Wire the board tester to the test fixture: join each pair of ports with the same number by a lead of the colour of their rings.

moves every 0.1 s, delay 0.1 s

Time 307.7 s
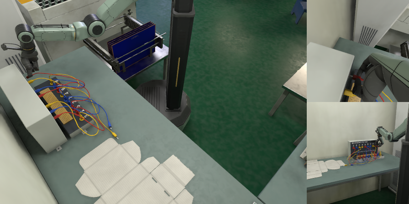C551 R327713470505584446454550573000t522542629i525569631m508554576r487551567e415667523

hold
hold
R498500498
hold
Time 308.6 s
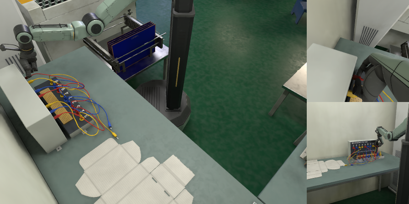C551 R325713469505584446454550573001t521542629i524570632m508554576r487551567e414665522

Rt500499500i500501500
R501501501500500501500t500497500i500503500
R504501503498502504500t501494500i500506499m500499504r500499503
R507502504496505507500t501496500m500499507r500497507
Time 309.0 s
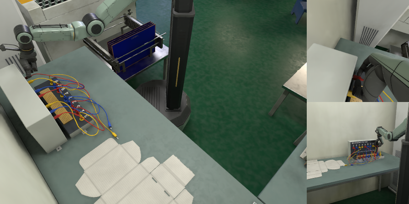C551 R326714469503584445453550573005t521539629i524572632m508554576r487551568e414665522

R509502505494506509500t501499500i500502499m500500507r500497508
R508502505494506509500t500501500m500500507r500499507
R505501504496504505500i499499500m500500506r500500505
Rt500501500m500499505
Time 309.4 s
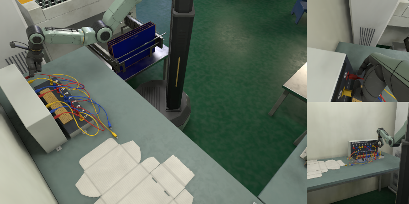C551 R328714470488579440453549573009t522537629i524576630m508553585r487548577e423679526

R500501500500500500500m500500502r500500502
R500501500m500500502
Ri500498500
Rt500504500i501495500
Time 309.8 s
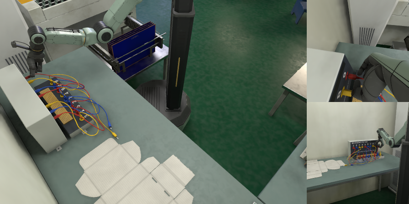C551 R328714470488578439453550573008t522537629i523576631m508552589r487548579e424680527

Ri501495500
Ri501495500
Rt500502500i500495500
Rt500502500i500495500
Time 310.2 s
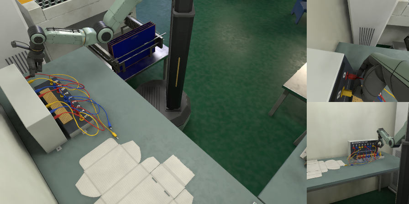C551 R328714471488578439453550573001t522541629i525570631m508552590r487548580e424680527

Rt500503500i500495500
Rt500501500i500498500
Rt501510494i502490493m500500498r500500499
Rt503521487i504480486m500500496r500500496
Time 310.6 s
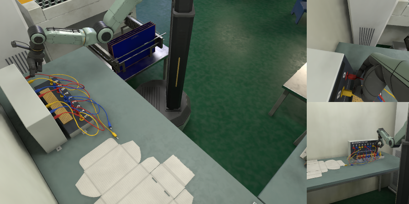C551 R328714471488578439453550573000t522542629i524566632m508552590r487548580e424680527

R499500499t505529480i507473478
R497500497m500500496r500500496
R495499495t505530480i507472478m500500496r500500497
R492499492t505530480m500500496r500500497
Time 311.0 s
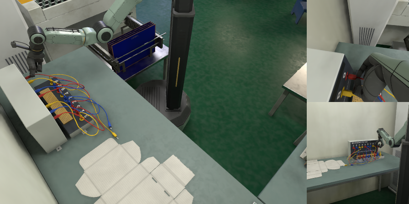C551 R328714471488579439454550574000t522543629i524567632m508553584r487548575e424680527

R490499490t506530479i507471477m500500496r500501497
R488499488
R489501489t507530479m500500496r500501497
R489501489
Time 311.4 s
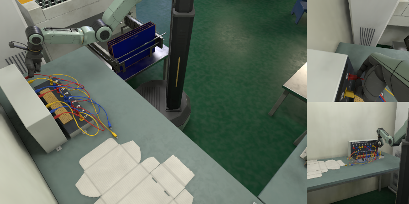C551 R327714469488579440454550574000t518543629i524567632m508553580r487549571e422677525

R490501490m500501497r500501497
R495501494
R501499500
R504498502i507471479r500501499
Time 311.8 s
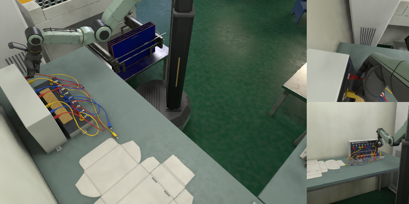C551 R326715469488578439454550573000t516544628i525566631m508554576r487551568e422677525

R506498504
R505498504
Rt509531479
R499495501
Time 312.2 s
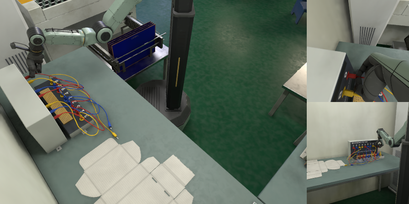C551 R328715470488579439454550573000t521547628i526561629m508554576r487551567e424680526

hold
Ri506475482
Rt505520487i504483488m500500502r500499502
R498495501t503503498i500500497m500497505r500497507
Rt502489502i498515501m500499511r500497509
R497496500t502486502i498517501m500500507r500498508
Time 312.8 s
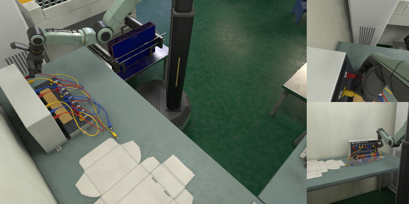C551 R328715469488579439454550574000t521547628i525563629m508553578r487550570e424679526

R497497499t502486502i498516501m500500504r500500506
Rt500494500i499505501m500500503
R502498502t500500499m500500504
R504495505t499502499i500498500
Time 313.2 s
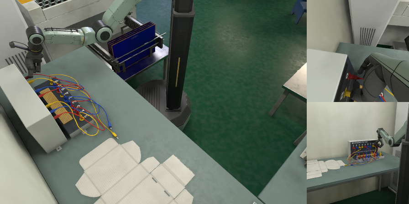C551 R327714469488578439454550573015t523532630i523581630m508552587r487548579e423679526

R505490507
R505486507500499501500
R511481504500497501500
R519478500501494502500
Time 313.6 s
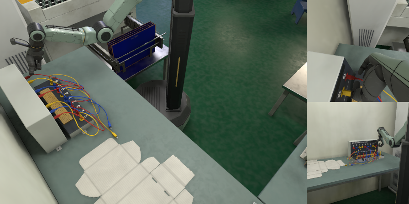C551 R329710472487578439453549573013t522534629i523579630m508552590r487548580e424680527

R529477493501491503500
R536478486501489504500
R543481480501486505500
R548484476501484506500
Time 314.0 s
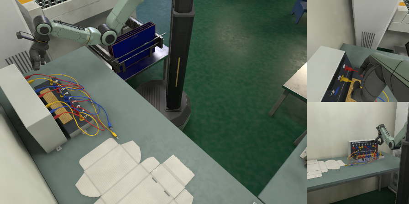C551 R340700469491578439442546567013t522534629i523579630m508552590r487548580e430685527

R550489474501484506500
R552493474501484506500
R552497473501484506500
R552499473500484506500
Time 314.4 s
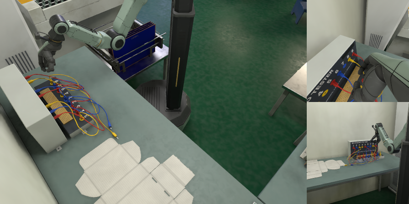C551 R362695459497579439424538552013t522534629i523579630m508552590r487548580e441692525

R552500473500484506500
R552500473501484506500
R552501473501484506500
R551502474501484505500
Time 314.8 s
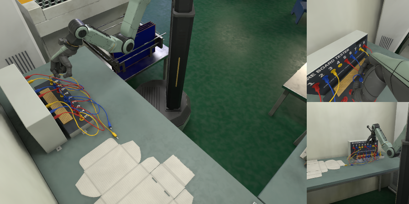C551 R385694447504580440410529533013t522534629i523579630m508552590r487548580e454699524

R548506476501484505500
R544512478500484506500
R539521480500484506500
R534529483501484506500
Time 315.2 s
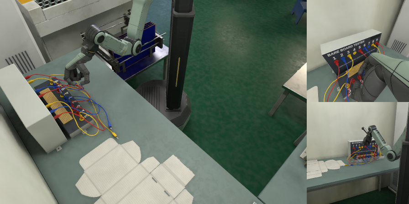C551 R407697436510582443403520511013t522534629i523579630m508552590r487548580e465703525

R529536485501485506500
R526541487500485506500
R525544487500484506500
R523544488500485506500
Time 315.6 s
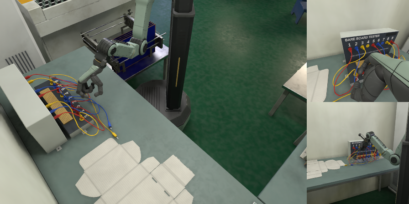C551 R421713429515584448401510488013t522534629i523579630m508552590r487548580e474708533

R521542489500487505500
R518540491500489504500
R514535493500491503500
R509527495500494502500
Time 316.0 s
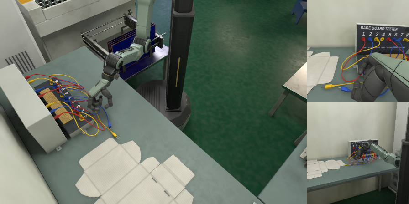C551 R431731424518586453405502468013t522534629i523579630m508552590r487548580e479711540

R504518498500497501500
R502511499
R500505500
hold
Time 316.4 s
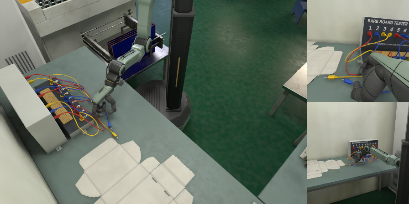C551 R433740423519587454408500462013t522534629i523579630m508552590r487548580e480711542

hold
R500500500
Ri500499500
R502502497t500501500i500499500
R504505494t501504498i501495498m500500499r500500499
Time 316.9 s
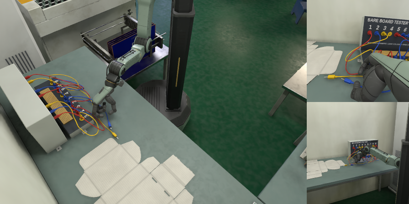C551 R433741422519587454407501462012t522534629i523579630m508552590r487548580e480712542

R506510489500500501500t500500499i500499500m500501500r500500501
R508514486t500501500i500499500r500500501
R508514487t501507497i501493497m500500498r500500498
R505513490499500500500t500501501i500500501m500500501r500500499
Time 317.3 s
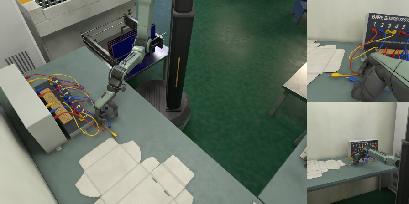C551 R436745417519587454408500462010t522536628i524576630m508553589r487548580e480711540

R503510494t500504499i500496499m500500499r500500498
R502507497t499496502i499503502m500500501r500500501
R501504499
R501503500t500497501
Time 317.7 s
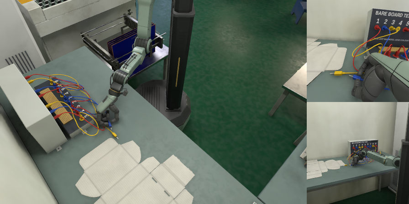C551 R438750415519586453408500462006t522538628i524574630m508553589r487548579e480710538

hold
R501500501i500501500
hold
hold
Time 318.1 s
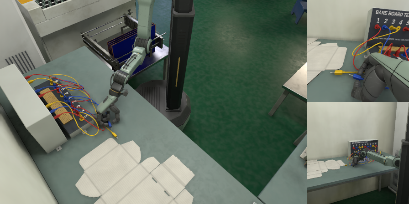C551 R438750415519586453408500462009t522536629i524576631m508552589r487548579e481711538

hold
Rt500502500i500498500
Rt500505500i501495500
hold
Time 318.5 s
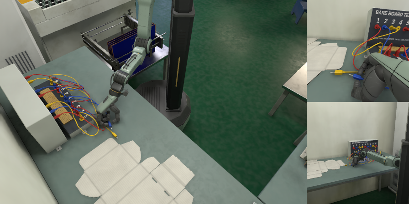C551 R438750415519586453408500462007t522537629i524575631m508552589r487548579e481711538

Ri501495500
Ri500495500
Rt500498500i499500500
Rt501508495i501491494m500500499r500500499
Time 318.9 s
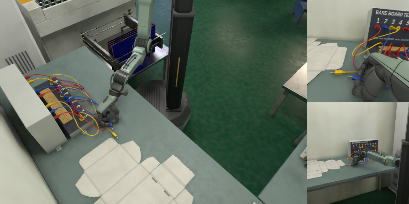C551 R438750415519586453408500462002t522541629i524570631m508552589r487548579e481711538

Rt503520489i504481488m500500496r500500496
Rt504527483i506475482
Rm500500496r500500496
R500500500t504528483i506473481m500500496r500500497
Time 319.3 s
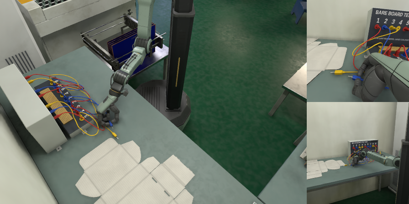C551 R438750415519586453408500462000t523542627i525569630m508553586r487548576e481711538

Rm500500496r500500497
Rm500500496r500501497
Rm500500496r500501497
R499498500
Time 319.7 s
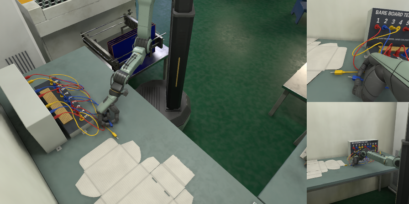C551 R438750415519586453408500462000t522542628i525569631m508553580r487549572e481711538

R499494501m500500497r500501497
R496488503500501499500
R493483506500502498500m500501498r500501498
R487475511499505496500
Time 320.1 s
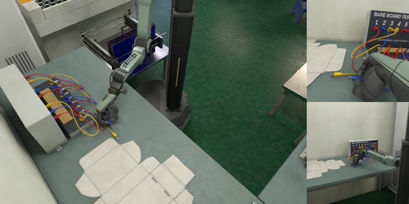C551 R437746416519586453407500463000t522542628i524569631m508553577r487550568e480711538

R482469515499507493500
R476464519499510490500
R472461522498512488500
R469460525498513487500
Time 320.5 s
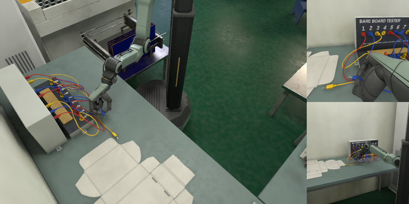C551 R428732423523583448404511475000t522542628i524569631m508554576r487551568e478710539

R468460526498514487500
R467460527498515487500
R466461527498514486500
R465464528498514486500
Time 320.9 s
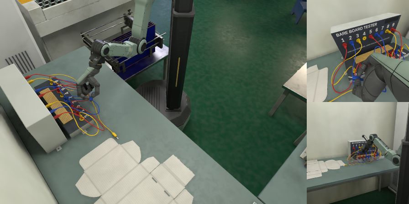C551 R414714434526575440405529495000t522542628i524569631m508554576r487551568e471709536

R464467528498514487500
R462474530498514487500
R460481532499515486500
R457490534499515486500
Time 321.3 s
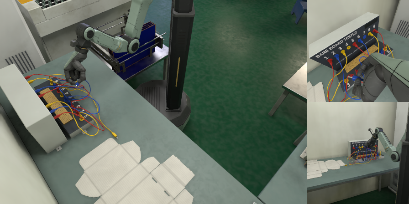C551 R399701447527567431413548513000t522542628i524569631m508554576r487551568e460705534

R456497535498514486500
R455502535497514487500
R456504534498514487500
R458507528498514487500
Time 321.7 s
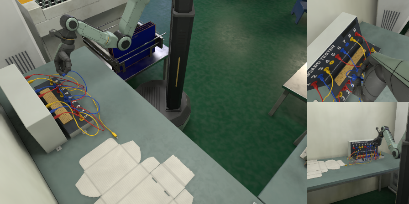C551 R379700462525559423430566528000t522542628i524569631m508554576r487551568e448701537

R460511519498515487500
R462514507499515487500
R465515496499514488500
R469516486498513489500
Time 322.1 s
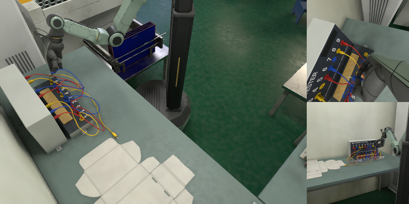C551 R361705468519552417453579539000t522542628i524569631m508554576r487551568e437696539

R473516480498512490500
R476513478499509493500
R479510480500507495500
R484507484t505530481i507471479r500501499
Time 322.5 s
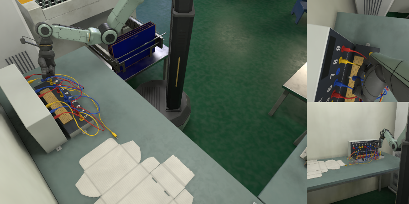C551 R349711460513547413471586542000t522542628i524569631m508554576r487551568e428688535

R488504487500502500500
R492501491
R495500495
R498500498500500500500t505530480i507470477
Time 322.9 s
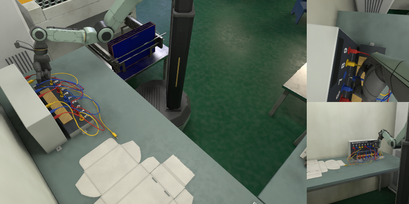C551 R344713455511547412473586543000t522543629i524569632m508554576r487552567e424683532

R499500500
hold
hold
R499500500502501498500
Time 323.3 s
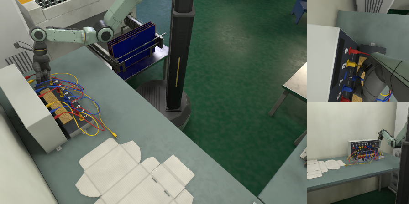C551 R344713455511547412474586543000t522543629i524569632m508554576r487552567e424682531

R498499500504502496500
R498499499
R498500498501500499500
R498500497
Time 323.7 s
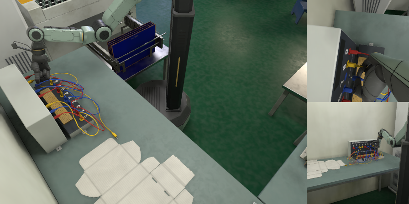C551 R343713455511550414478586546000t522543629i524569632m508554576r487552567e422680530

R497499497
R497499498
R496499497
R496500497
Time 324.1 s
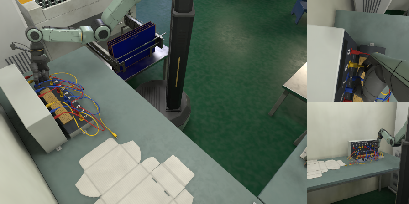C551 R342713453511550414478586546000t522543629i524569632m508554576r487552567e421678529

R497500497
hold
hold
hold
R496500496
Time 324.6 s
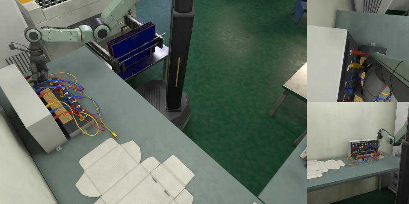C551 R341713453511549414478586546000t522543629i524569632m508554576r487552567e420677529

R493500494
R495500495
R497501497
hold
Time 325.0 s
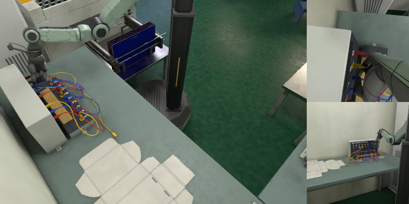C551 R340712452511550414478586546000t521543629i524570632m508554576r487552567e419675528

hold
R499501498t506529481
Rt505522487i505477484m500500503r500499503
Rt503507496i502492494m500498508r500497507
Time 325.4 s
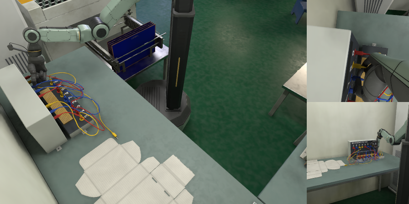C551 R340713452511550414478586546000t521543629i524569632m508554576r487552567e419675528

Rt501496500i499504498m500499508r500499509
R500500499t501494500i499506498m500500507r500500508
Rt501493501i499506500m500500507r500499506
R504501502i499505500m500500503
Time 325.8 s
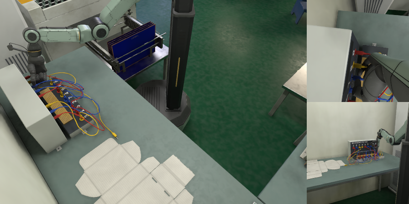C551 R340713451511550414478586546005t522539628i524574630m508552586r487550577e419675528

R507501503t500499500m500500503
R509502504t500501500
R508501504
R505501503i500498500
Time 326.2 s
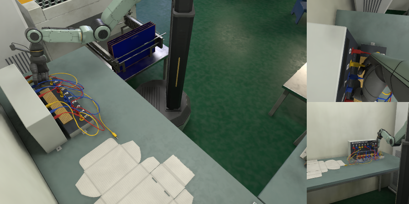C551 R343713453511550414478586547009t522537629i523578630m508552590r487548580e421678528

hold
Ri500498500
hold
Ri500499500
Rt500503500i501496500
Ri501495500
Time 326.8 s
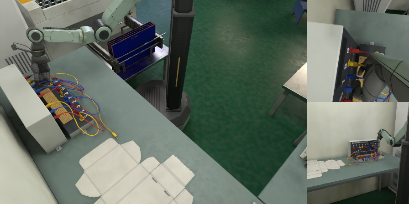C551 R343713453512550414478586546007t522538629i524575630m508552590r487548580e422679529

Rt500503500i500495500
Rt500503500i500495500
Ri500496500
Rt500503500i501495500
